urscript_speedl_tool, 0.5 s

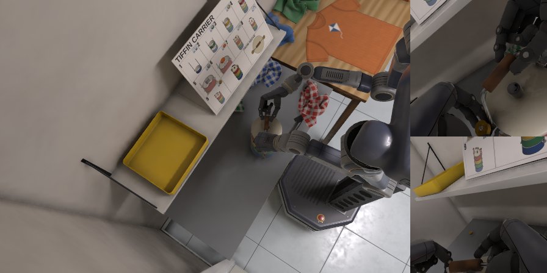R 102 1182 502, -22 44 -87, -97 -1 24, 9, tips 15 29 125, 15 64 125, 6 43 74, -10 40 66, -21 39 60. L 91 1228 400, 0 100 0, 90 0 -44, 15, tips 16 -29 124, 24 -60 126, 6 -59 124, -10 -43 56, -22 -42 51. Base. Camera 1484, -12 93 34, 99 13 0

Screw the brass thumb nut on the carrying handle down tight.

speedl(in_tool([0.000, 0.000, 0.000, 0.00, 0.00, 0.00]), a=5) # right
rq_move(230) # right
set_thumb([0.000, 0.000, 0.000]) # right
set_index([0.000, 0.000, 0.000]) # right
set_middle([0.000, 0.000, 0.000]) # right
set_ring([0.000, 0.000, 0.000]) # right
set_little([0.000, 0.000, 0.000]) # right
speedl(in_tool([0.000, 0.000, 0.000, 0.00, 0.00, 0.00]), a=5) # left
rq_move(184) # left
set_thumb([0.000, 0.036, 0.006]) # left
set_index([0.004, -0.028, 0.006]) # left
set_middle([0.001, -0.019, 0.003]) # left
set_ring([0.000, 0.000, 0.000]) # left
set_little([0.000, 0.000, 0.000]) # left
set_base([0.000, 0.000, 0.000])
